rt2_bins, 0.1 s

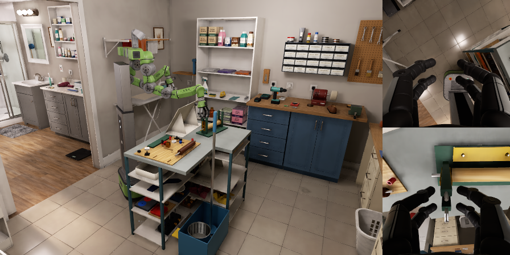R 469 -574 176, 10 -23 -97, 93 37 0, 39, tips 19 -28 147, 18 27 146, -18 27 146, -18 -27 147. L 484 201 266, 26 0 -97, 0 -100 0, 38, tips 18 27 147, 18 -27 147, -18 -28 147, -18 27 147. Base. Camera -668 -2449 896, 44 83 -35, 88 -47 1

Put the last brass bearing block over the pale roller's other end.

0 125 127 146 128 128 130 181 128 130 128 128 126 128 128 126 128 128 130 128 128 128 128 128 128 128 179 128 128 128 128 128 128 128 128 128 128 128 128 128 128 128
